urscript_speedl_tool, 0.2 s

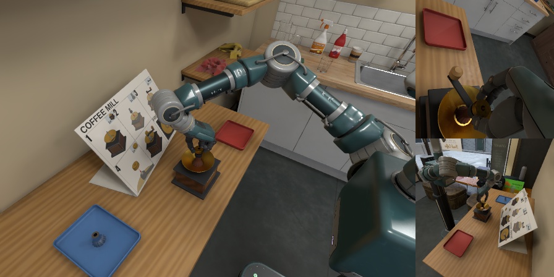R 15 508 494, -1 100 -1, 92 1 38, 22, tips 16 27 124, 24 64 125, 6 65 125, -10 41 57, -22 41 52. Base. Camera 675, 6 68 73, 100 -9 0

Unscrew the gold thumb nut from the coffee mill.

speedl(in_tool([0.004, 0.001, 0.000, 0.01, 0.00, -2.05]), a=5)
rq_move(236)
set_thumb([0.000, 0.000, 0.000])
set_index([0.000, 0.000, 0.000])
set_middle([0.000, 0.000, 0.000])
set_ring([-0.002, 0.004, -0.005])
set_little([-0.001, 0.004, -0.008])
set_base([0.000, 0.000, 0.00])
